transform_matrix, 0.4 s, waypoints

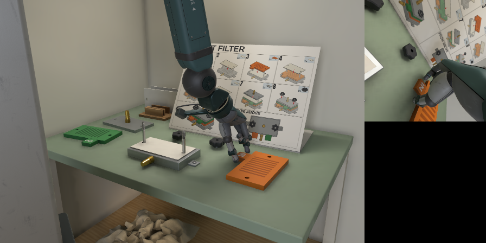R 91 -579 19, -30 -15 -94, 46 -89 -1, 34, tips 15 13 125, 15 80 125, 6 44 75. Base. Camera -528 -105 361, 85 -42 -32, -45 -89 -2
matrix: 0.834 0.464 -0.299 0.091 0.439 -0.886 -0.149 -0.579 -0.335 -0.007 -0.942 0.019; gripper: 0.034; thumb: 0.015 0.013 0.125; index: 0.015 0.080 0.125; middle: 0.006 0.044 0.075
base: 0.000 0.000 0.000

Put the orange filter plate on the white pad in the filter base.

matrix: 0.828 0.471 -0.305 0.091 0.444 -0.882 -0.157 -0.579 -0.343 -0.006 -0.939 0.013; gripper: 0.026; thumb: 0.015 0.019 0.124; index: 0.015 0.075 0.125; middle: 0.006 0.044 0.074
base: 0.001 0.000 0.000
